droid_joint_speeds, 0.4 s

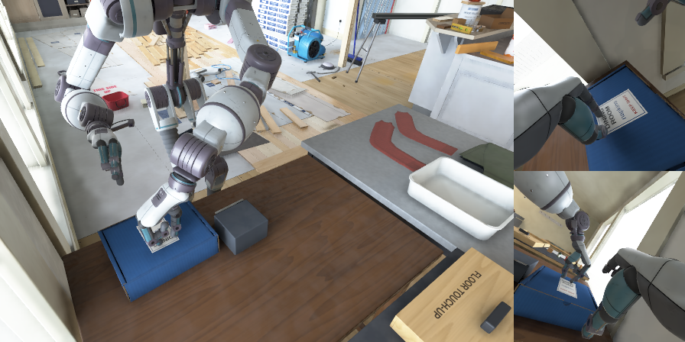R joints -17 25 22 136 -1 -26 34, 494 -434 167, 69 -12 -72, 70 -13 70, 85, tips 21 -13 152, 22 129 153, 9 54 93. L joints 89 -13 -84 47 87 -56 -34, 713 -390 98, 0 8 -100, -4 100 8, 10, tips 22 -36 153, 23 -78 155, 9 -54 93. Torso joints 508. Base. Camera 1277 -516 736, -64 47 -61, 58 82 3

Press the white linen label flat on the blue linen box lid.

[0.00, 0.00, 0.00, 0.00, 0.00, 0.00, 0.00, 0.29, 0.000, 0.000, 0.000, 0.000, 0.000, 0.000, 0.000, 0.000, 0.000, -0.01, 0.06, -0.03, 0.17, -0.06, 0.02, 0.14, 0.91, 0.000, 0.000, 0.000, -0.001, -0.001, -0.003, 0.000, 0.000, 0.000, 0.000, 0.000, 0.000, 0.000]
